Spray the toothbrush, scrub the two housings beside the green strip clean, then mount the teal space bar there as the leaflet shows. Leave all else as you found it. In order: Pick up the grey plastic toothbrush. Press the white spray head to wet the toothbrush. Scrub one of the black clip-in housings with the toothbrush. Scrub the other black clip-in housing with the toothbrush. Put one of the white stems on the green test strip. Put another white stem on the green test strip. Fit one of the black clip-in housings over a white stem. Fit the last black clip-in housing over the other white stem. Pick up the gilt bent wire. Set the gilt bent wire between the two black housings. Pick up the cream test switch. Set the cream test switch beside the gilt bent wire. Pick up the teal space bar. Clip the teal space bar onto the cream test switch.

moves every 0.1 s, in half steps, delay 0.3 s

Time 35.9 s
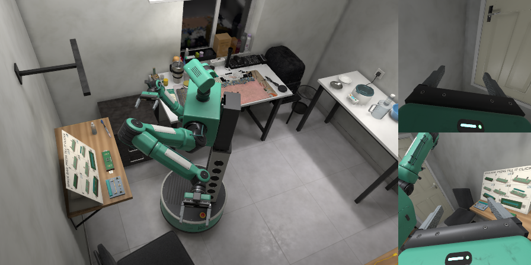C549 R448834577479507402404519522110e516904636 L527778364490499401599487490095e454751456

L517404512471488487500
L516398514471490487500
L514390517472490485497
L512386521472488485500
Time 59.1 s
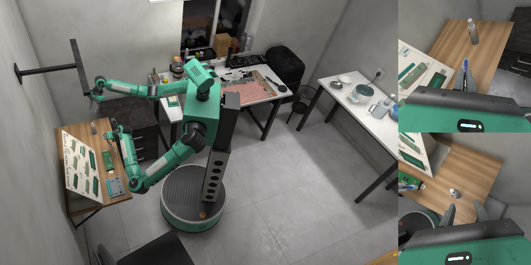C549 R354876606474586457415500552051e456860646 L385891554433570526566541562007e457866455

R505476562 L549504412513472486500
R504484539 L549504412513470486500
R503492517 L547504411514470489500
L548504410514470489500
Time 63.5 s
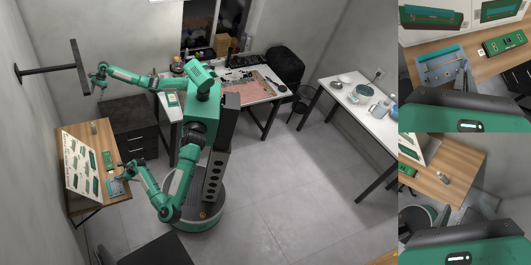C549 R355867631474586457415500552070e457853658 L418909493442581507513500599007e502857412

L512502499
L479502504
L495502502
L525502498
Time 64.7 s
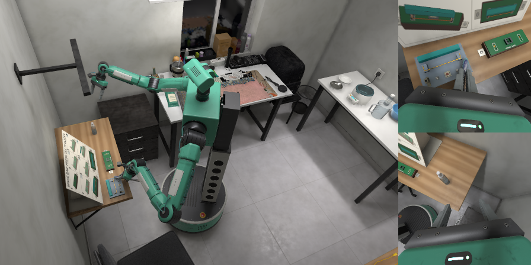C549 R355867631474587457415500552070e457853658 L418909493442581507513500599007e503857412

L509502500
L479502502
L496502500
L527502499
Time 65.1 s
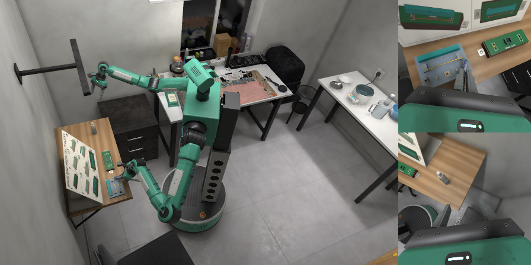C549 R355867631474587457415500552070e457853658 L418909493442581507513501599007e502856412

L511502500
L481502503
L496502500
L525502498
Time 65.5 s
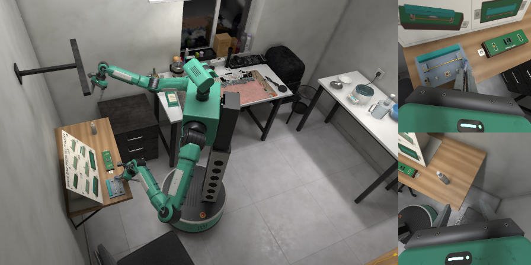C549 R355867631474587457415500552070e457853658 L418909493442581507513500599007e502857412

L509502500
L481502503
L497502501
L525502498
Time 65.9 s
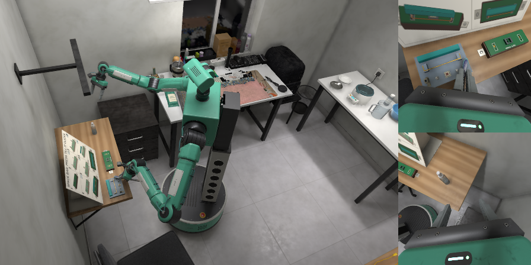C549 R355867631474587457415500552070e457853658 L418909493442581507513500599007e502857412

L509502500
L481502503
L497502501
L525502498e508488488
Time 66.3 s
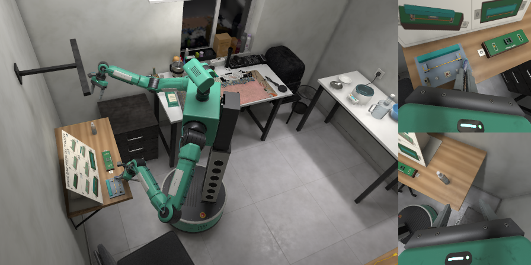C549 R355867631474587457415500552070e457853658 L418909493442581507513500599007e503857412

L510502498
L481502503
L496502500
L525502498
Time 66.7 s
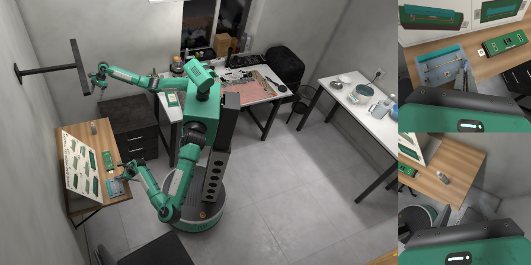C549 R355867631474587457415500552070e457853658 L418909493442581507513500599007e502857412

L511502500
L481502503
L496502500
L525502498
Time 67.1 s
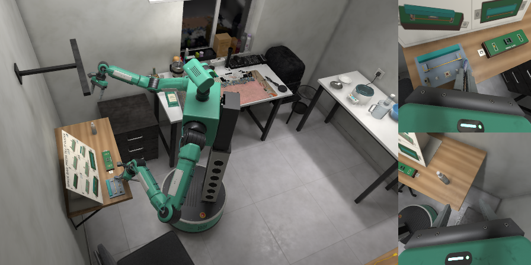C549 R355867631474587457415500552070e457853658 L418909493442581507513500599007e502857411

L511502500
L481502503
L496502500
L526502496
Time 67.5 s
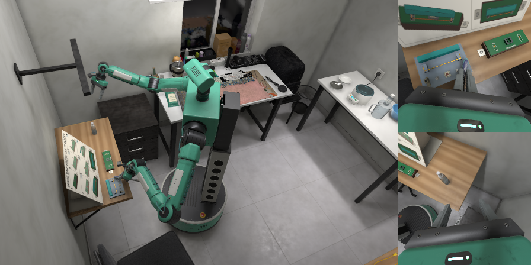C549 R355867631474587457415500552070e457853658 L418909493442581507513500599007e502857412

L516502498
L488500503
L481494503
L494484499
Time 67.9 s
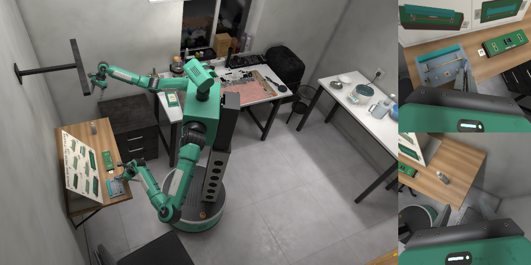C549 R355867631474587457415500552070e457853658 L418909493442581507513500599007e502857412

L507474485
L518470469
L528480447
L536492431
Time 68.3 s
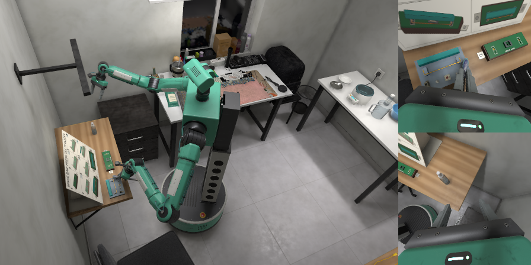C549 R355867631474587457415500552070e457853658 L415907492443582507513500599007e501857412

L536496424
L536498426
L527498444
L518496464
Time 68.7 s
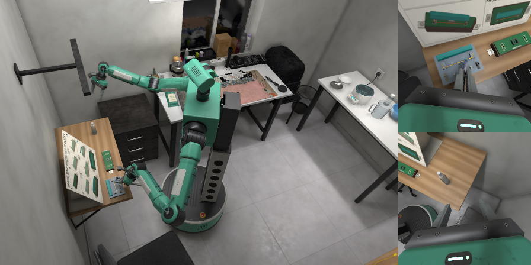C549 R355867631474586457415500552070e457853658 L422904480443582507513500599007e507844404

L510498483
hold
hold
hold
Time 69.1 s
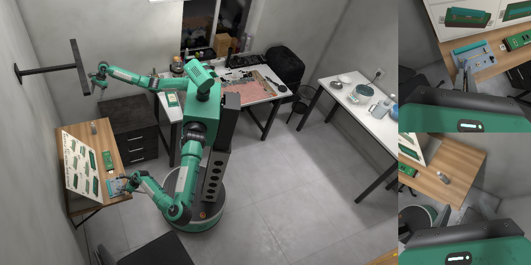C549 R355867631474587457415500552070e457853658 L427904469443582507513500599007e514827398

hold
L504498502
L505498502
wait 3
L504510502
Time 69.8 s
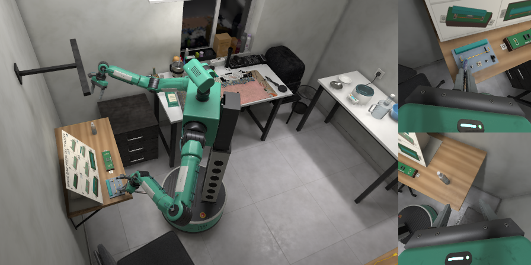C549 R355867631474587457415500552070e457853658 L427904469443582507513500599007e514826397

L504522502
L504524502
L504520502
L504512502
hold
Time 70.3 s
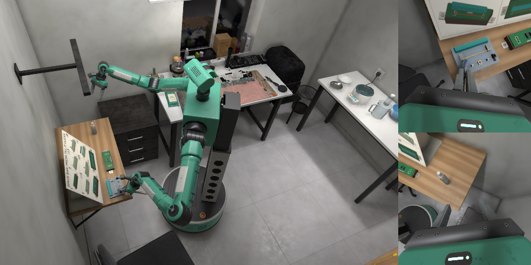C549 R355867631474587457415500552070e457853658 L427907469443582507513500599007e514827398

hold
hold
L509502500
L511502500
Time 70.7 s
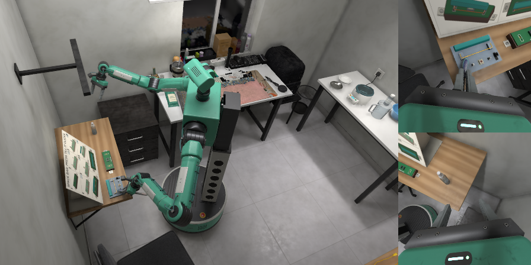C549 R355867631474586457415500552070e457853658 L427909469442581507513501599007e514829398

L495502502
L479502504
L502502501
L530502496
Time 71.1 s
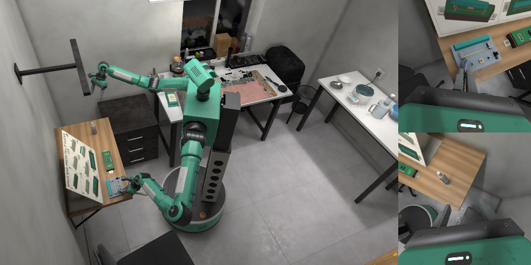C549 R355867631474587457415500552070e457853658 L428909469442581507513500599007e515829398

L512502499
L479502504
L495502502
L526502496
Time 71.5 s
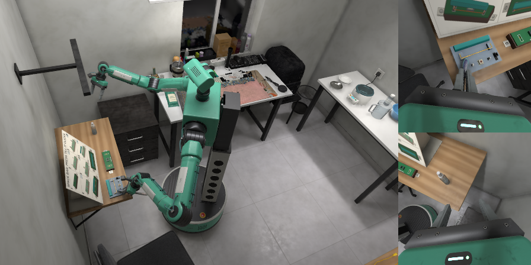C549 R355867631474587457415500552070e457853658 L428909469442581507513500599007e515829398

L512502499
L481502503
L495502502
L525502498
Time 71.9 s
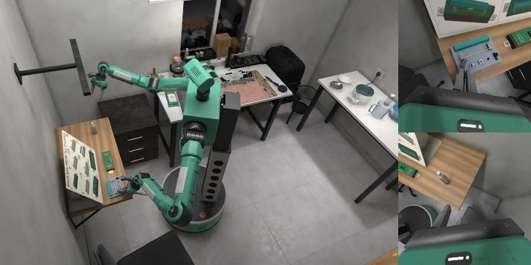C549 R355867631474587457415500552070e457853658 L428909469442581507513500599007e515829398

L511502500
L481502503e486520507
L496502500
L524502495
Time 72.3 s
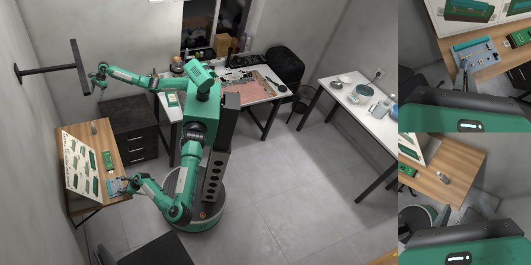C549 R355867631474587457415500552070e457853658 L428909469442581507513500599007e515829398

L509502500
L480502504
L497502501
L526502496
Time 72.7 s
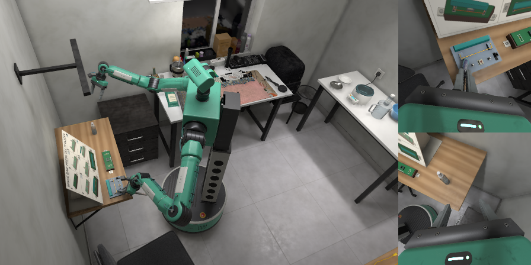C549 R355867631474587457415500552070e457853658 L428909469442581507513500599007e514828398

L509502500
L480502504
L497502501
L526502496
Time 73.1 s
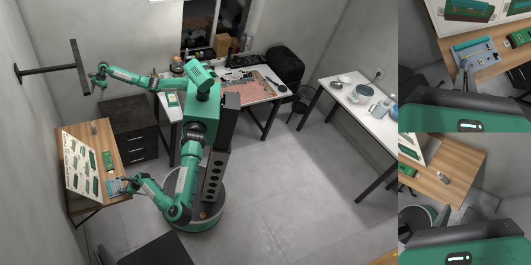C549 R355867631474587457415500552070e457853658 L428909469442581507513500599007e514828398

L509502500
L480502504
L497502501
L526502496
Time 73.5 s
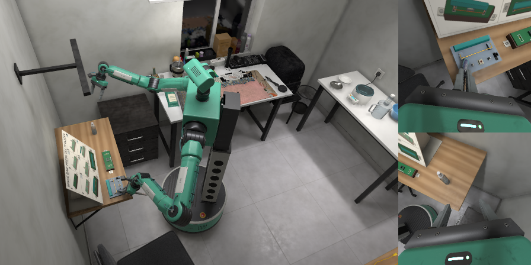C549 R355867631474587457415500552070e457853658 L428909469442581507513500599007e514828398

L510502498
L481502503
L497502503
L525502498
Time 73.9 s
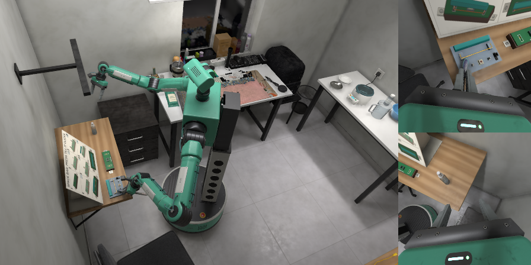C549 R355867631474587457415500552070e457853658 L428909469442581507513500599007e514828398

L509502500
L481502503
L497502501
L526502496
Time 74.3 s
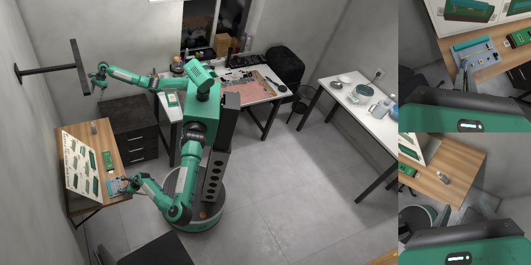C549 R355867631474587457415500552070e457853658 L428909469442581507513500599007e515829398

L509502500
L480502504
L497502501
L526502496
